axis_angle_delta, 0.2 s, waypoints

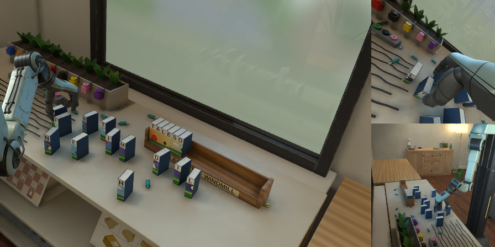R 512 254 865, 0 0 -100, 100 -7 0, 50, tips 19 9 149, 20 104 150, 8 52 90, -14 48 80. Base. Camera -246 -746 1591, 73 44 -52, 57 -81 12

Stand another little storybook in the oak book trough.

position: 0.0 -0.1 -1.9; rotation: 0.37 0.71 -0.60 0.1; gripper: 3.7; thumb: 0.0 1.0 0.0; index: 0.0 -1.0 0.0; middle: 0.0 0.0 0.0; ring: 0.0 0.0 0.0
base: 0.0 0.0 0.0
